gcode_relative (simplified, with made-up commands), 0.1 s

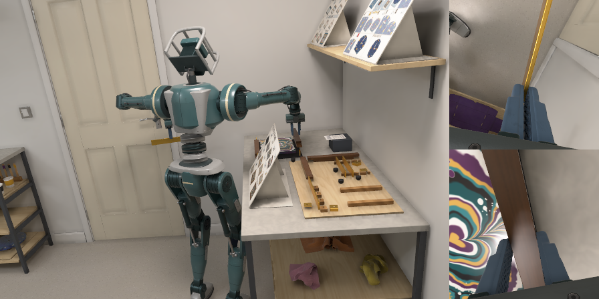R 589 -328 102, 0 0 -100, 42 -91 0, 29. L 349 454 113, 0 0 -100, 80 60 0, 4. Base. Camera -1430 -998 770, 81 48 -33, 47 -87 -11

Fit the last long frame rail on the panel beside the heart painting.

T1 G91 G1 X-0.4 Y-0.2 Z-1.8 A0.0 B0.0 C0.0 S19.2
T2 G91 G1 X0.0 Y0.0 Z0.0 A0.0 B0.0 C0.0 S0.3
